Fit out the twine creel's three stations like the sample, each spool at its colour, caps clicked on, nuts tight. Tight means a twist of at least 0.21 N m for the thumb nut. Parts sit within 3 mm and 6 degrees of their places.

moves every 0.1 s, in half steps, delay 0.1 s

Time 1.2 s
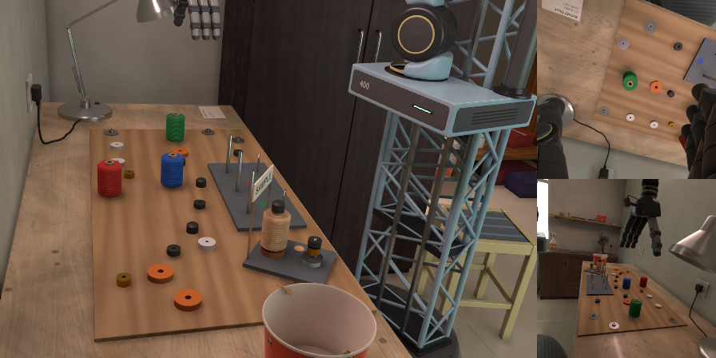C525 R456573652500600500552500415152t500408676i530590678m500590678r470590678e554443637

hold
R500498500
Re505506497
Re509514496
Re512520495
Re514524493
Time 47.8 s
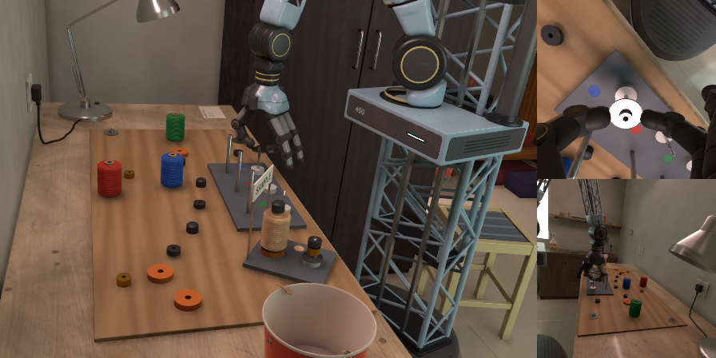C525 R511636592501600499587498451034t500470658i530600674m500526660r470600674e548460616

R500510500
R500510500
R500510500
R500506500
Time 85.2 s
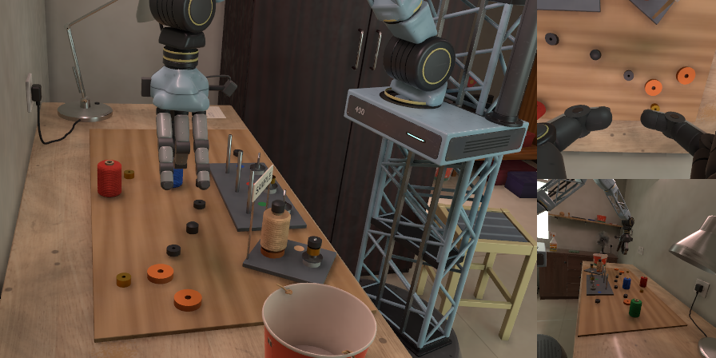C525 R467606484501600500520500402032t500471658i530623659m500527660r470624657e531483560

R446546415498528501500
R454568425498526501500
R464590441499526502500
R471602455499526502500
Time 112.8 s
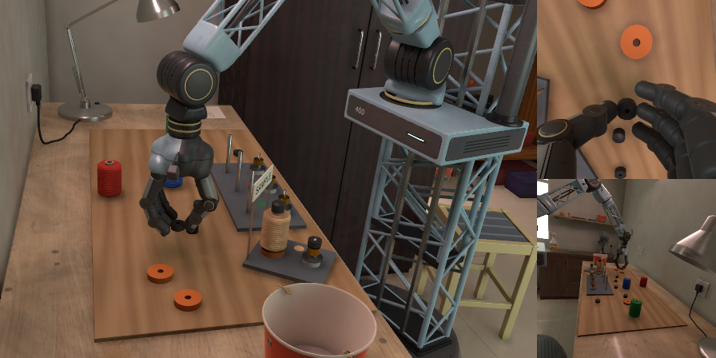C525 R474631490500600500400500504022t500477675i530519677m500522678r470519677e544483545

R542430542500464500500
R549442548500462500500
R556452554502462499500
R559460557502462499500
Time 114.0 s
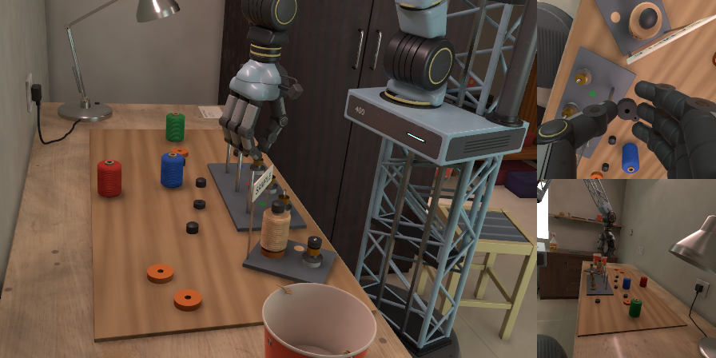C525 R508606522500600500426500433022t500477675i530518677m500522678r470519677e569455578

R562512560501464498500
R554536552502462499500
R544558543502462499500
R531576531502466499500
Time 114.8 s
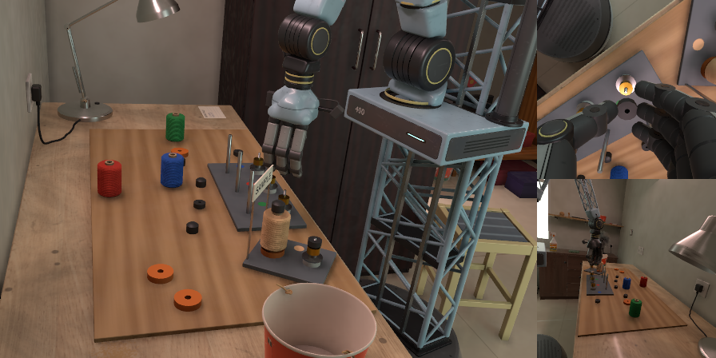C525 R526625539500600501466501406022t500477675i530518677m500522678r470519677e565456579

R500530500500492500500
R500514500500458500500
R500504500500418500500
R499500502500398500500
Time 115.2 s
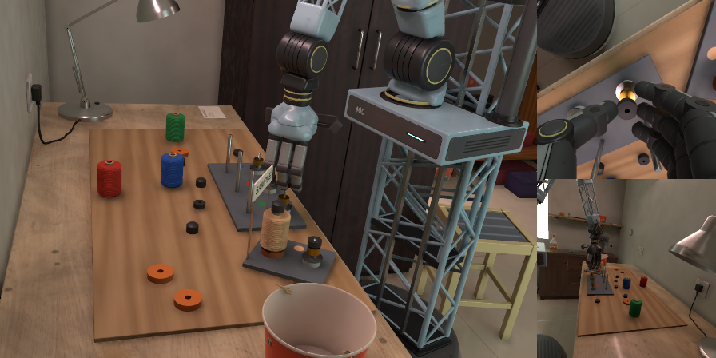C525 R526631539500600501487501401022t500477675i530518677m500522678r470519677e560458578

R500500500500394500500
R500500500500394500500
R500498500500394500500
R500498500500394500500
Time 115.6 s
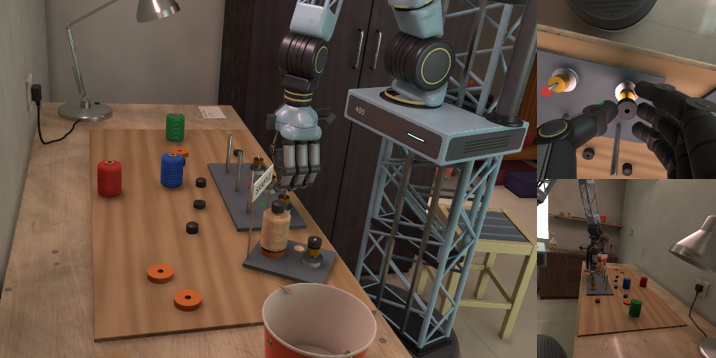C525 R526631539500600501551501414022t500477675i530518677m500522678r470519677e556459583

R500500500500402500500
R500502500500438500500
R500500500500476500500
hold
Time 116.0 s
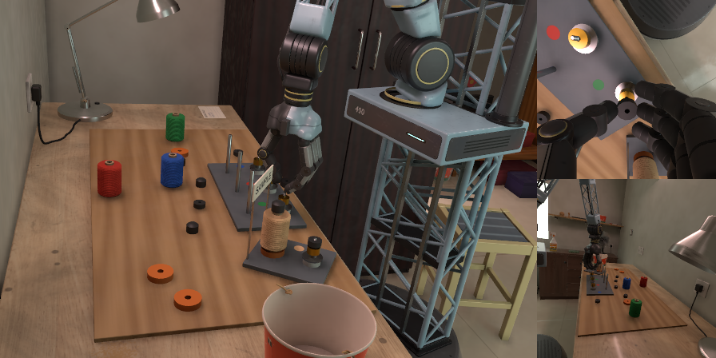C525 R526631540500600501593501464022t500477675i530518677m500522678r470519677e552460588

hold
hold
R500504500
R498508499
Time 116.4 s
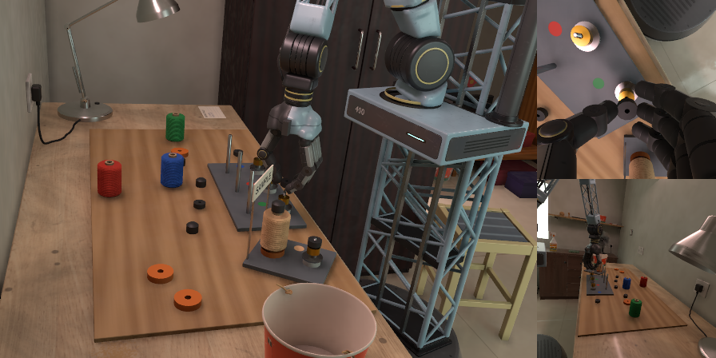C525 R526631539500600501593501464022t500477675i530518677m500522678r470519677e552460588

R498512499
R500510500
R502510501
R500510500
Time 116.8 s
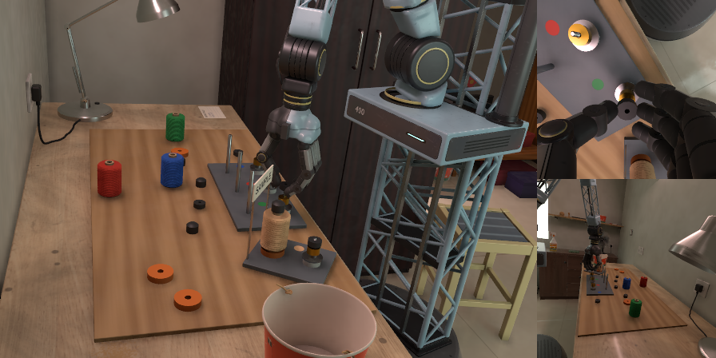C525 R526633539500600501593501464022t500477675i530518677m500522678r470519677e550461586

R500510500
R500508500
R500508500
R500510500
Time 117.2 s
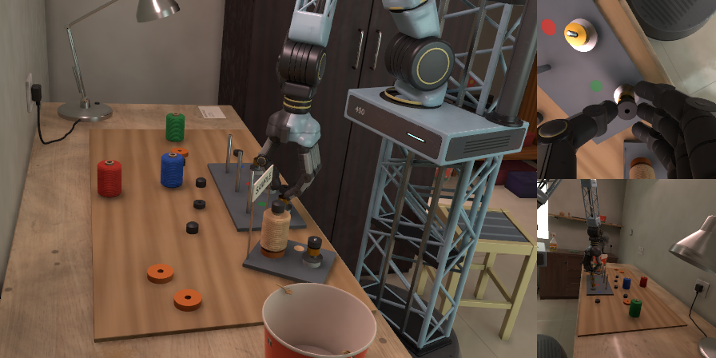C525 R526635539500600501593501464022t500477675i530518677m500522678r470519677e549462585

R500510500
R500508500t500502500m500494498
R500500500
hold
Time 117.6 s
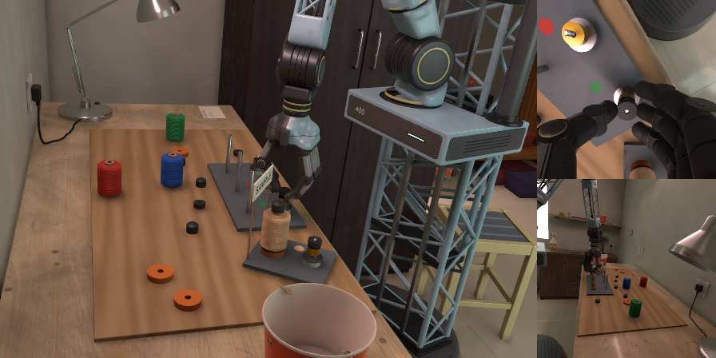C525 R526637539500600501593501464022t500476675i530518677m500522677r470519677e548463584

hold
Rt500503499r500499500
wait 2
R500500500498544499500
R500500500498588499500t500505499i500499500m500494499r500499500
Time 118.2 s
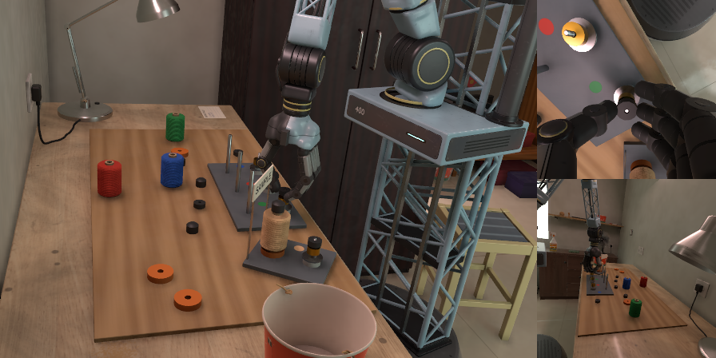C525 R526637539500600501592501461022t500477675i530518677m500522677r470518677e549463583

R500500500500610500500
R500500500500612500500
R500500500500612500500t500506498i500499500m500493498r500499500
R500502500500612500500i500499500
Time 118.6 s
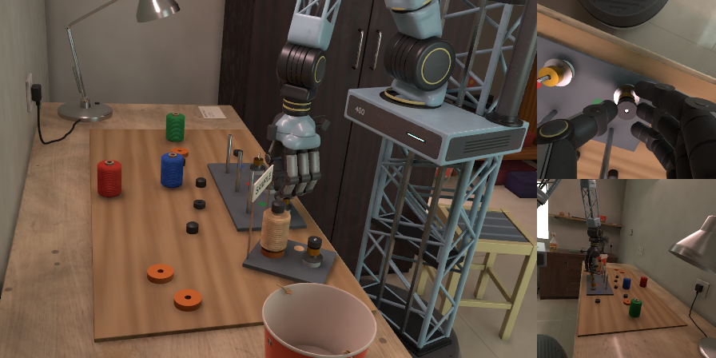C525 R526636539500600500538500408022t500477676i530518677m500522678r470518677e555461577

R498502499500612500500
R498500499500610500500i500499500
R500500500500610500500
R500500500500612500500
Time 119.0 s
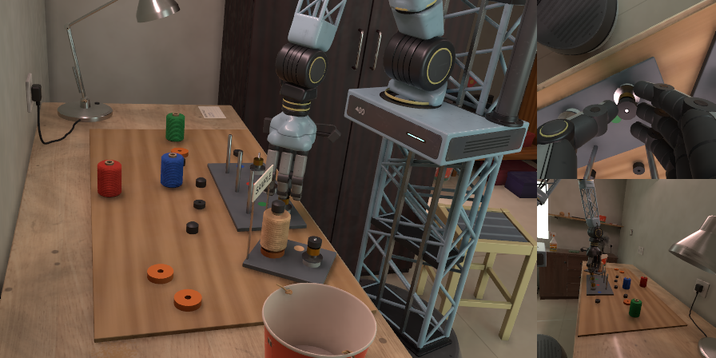C525 R526637539500600500460500408022t500477675i530517677m500522678r470517677e560461571

R500500500500612500500
R498502499500610500500
R498502499500610500500
R500500500500610500500
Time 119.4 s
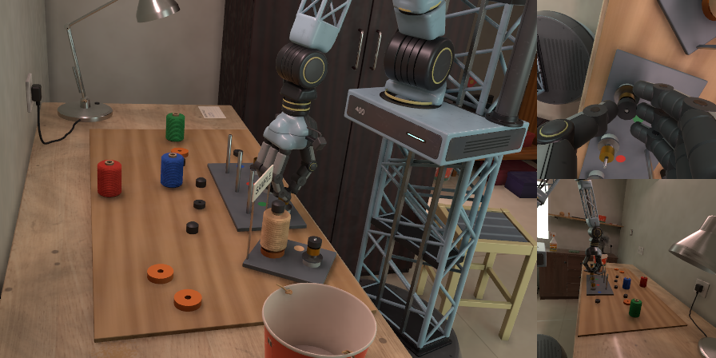C525 R526637539501600500410500456022t500477675i530516677m500522678r470517677e564461566

R500500500500612500500
R499502502500612500500
R500502500500610500500
R499502502500610500500
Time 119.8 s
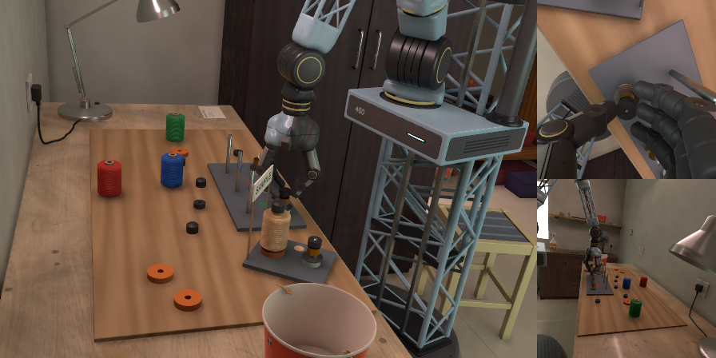C525 R526637539500600500410501544022t500477675i530516677m500521678r470517677e571462558

R499502502500610500500
R499500502500612500500
R500502500500612500500
R500502500500610500500
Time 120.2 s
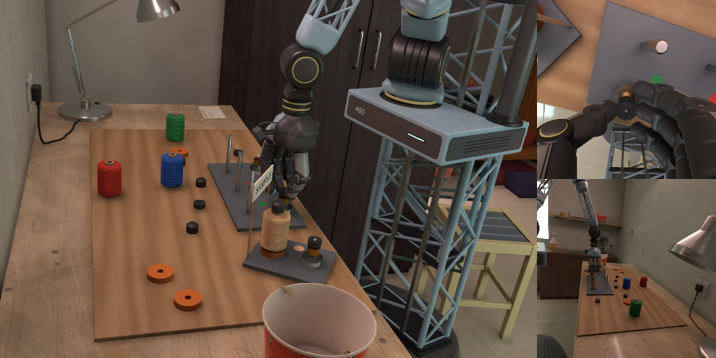C525 R526637539500600499469501595022t500477675i530516677m500521678r470517677e577464550

R499502502502608501500
R499502502500606500500
R499502502500604500500e542522451
R501500502500602500500m500494499
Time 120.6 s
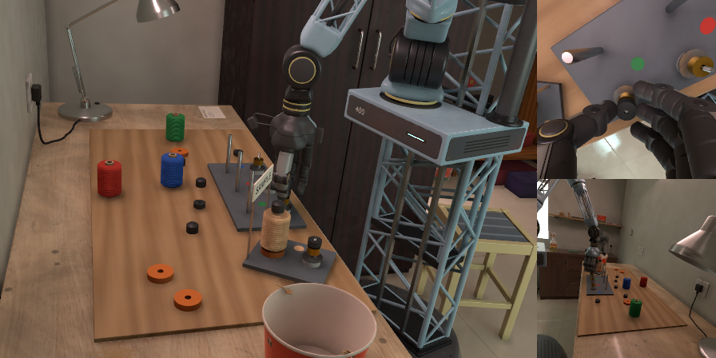C525 R526637539500600499545501589022t500477675i530516677m500522678r470517677e585467541

R502502501502602501500t500503499m500497499
R499502502500602500500t500499500m500499500
R499502502500580500500i500501500m500501500r500501500
R501502502500540500500t500499500
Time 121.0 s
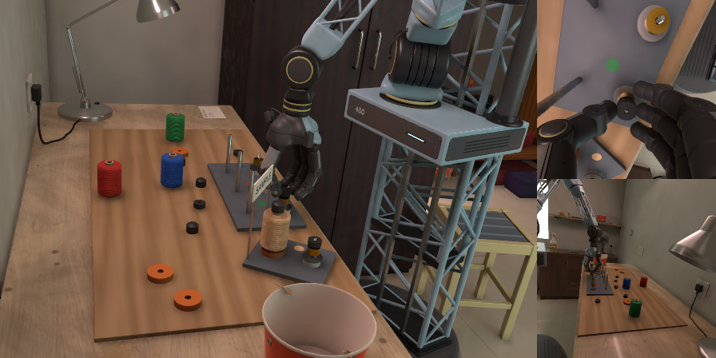C525 R526637539499600500593501537023t500476675i530516677m500522678r470517677e593473532

Rt500499500i500502500m500501500r500502500
R500500500t500498500i500503500m500502500r500503500
R500500500t500497500i500503500m500503500r500503500
hold
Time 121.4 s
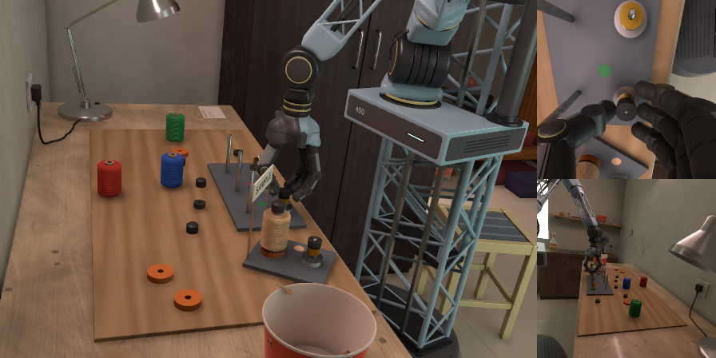C525 R526637539499600500596501527026t500474676i530518677m500523678r470519677e593473532

R500496500t500499500i500505501m500501500r500504501
R500490500500496500500i500505501r500504501
R502482501500488500500r500504501
R503478503500474500500i500503500
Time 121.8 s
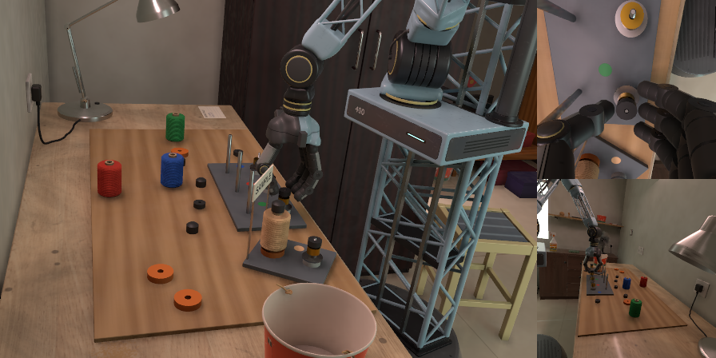C525 R526635539499600500596501530030t500472676i530523678m500526678r470523678e594472533

R504480501500450500500r500502500
R502490501501422498500i500501500
R498498499500404500500
R498500499500396500500
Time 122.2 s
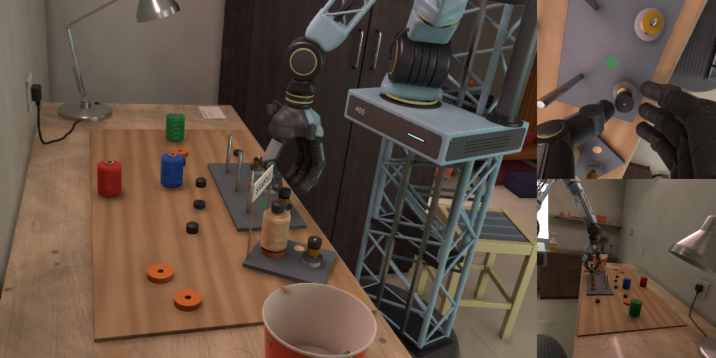C525 R527632539500600500575500566030t500472676i530525678m500526678r470525678e591466541

R500498500500394500500
R500500500500394500500
R500500500500392500500
R499498502500390500500
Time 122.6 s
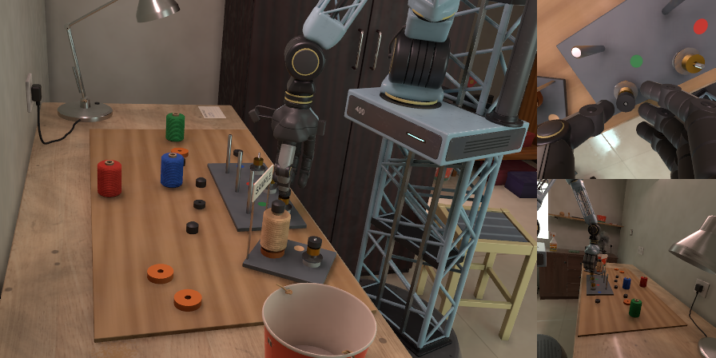C525 R527633539500600500508500600030t500472676i530525678m500526678r470525678e583463550

R500498500500390500500
R500500500500392500500
R500500500500392500500
R500500500500392500500
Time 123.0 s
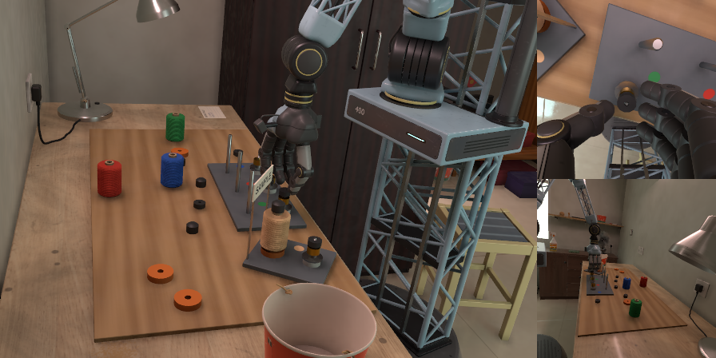C525 R527633539500600500435500576030t500472676i530525678m500526678r470526678e577460558

R500498500500390500500
R500500500500390500500
R500500500501392498500
R499500502501392498500
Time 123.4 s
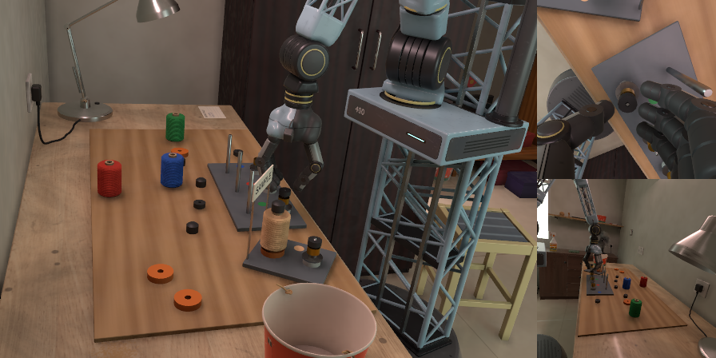C525 R527633539500600500400500506030t500472676i530525678m500526678r470526678e571459565

R498500499500390500500
R500498500500390500500
R500498500500392500500
R500500500500392500500
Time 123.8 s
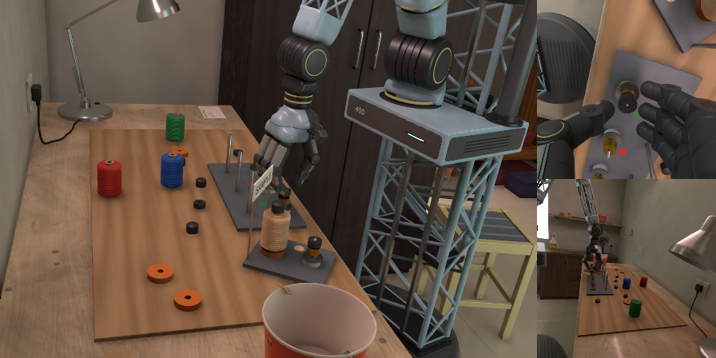C525 R527632539500600501426501433030t500472676i530525678m500526678r470526678e566459571

R499500502500392500500
R500500500500390500500
R500500500500390500500
R500500500500392500500e477502523
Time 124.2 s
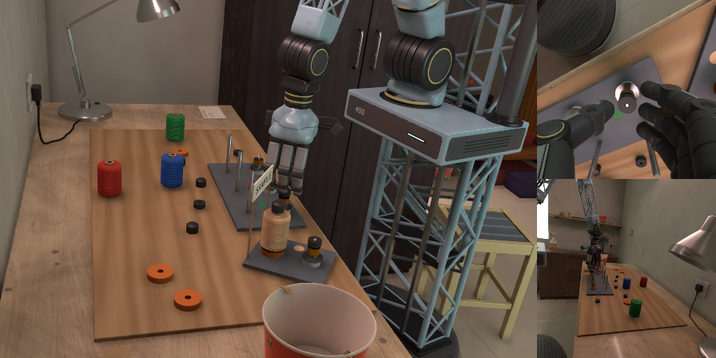C525 R527632539500600500485500401030t500472676i530525678m500526678r470526678e562459575

R500500500500392500500
R500500500500392500500
R499500502500390500500
R499500502500390500500
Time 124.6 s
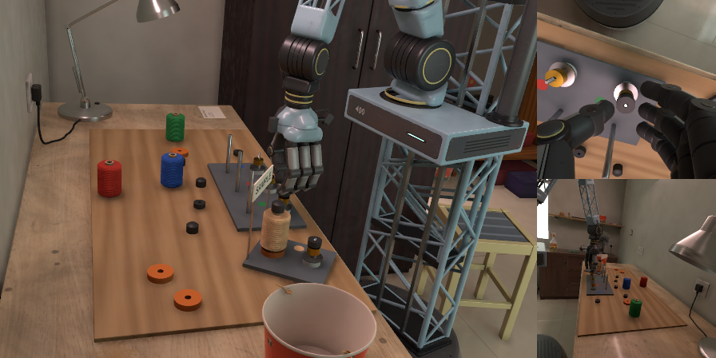C525 R527632539500600500560500420030t500472676i530525678m500526678r470526678e557459581

R500500500502392501500
R500500500502392501500
R500500500500390500500
R500500500500390500500
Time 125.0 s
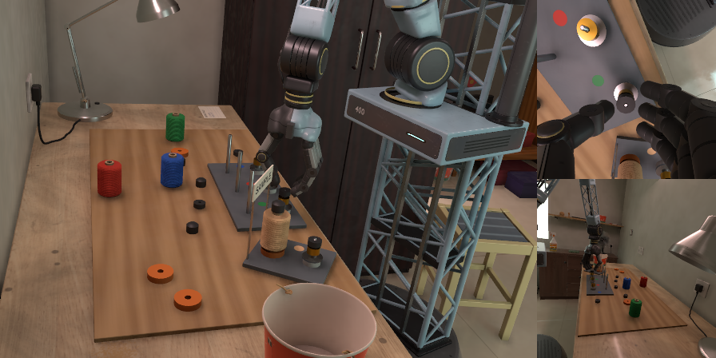C525 R526632539499600501599501486030t500472676i530525678m500526678r470526678e551460587

R500506500500402500500
R499520498500428500500
R498528499500456500500t500502500i500498500m500497500r500497500
R498522499t500504500i500496500m500495500r500495500
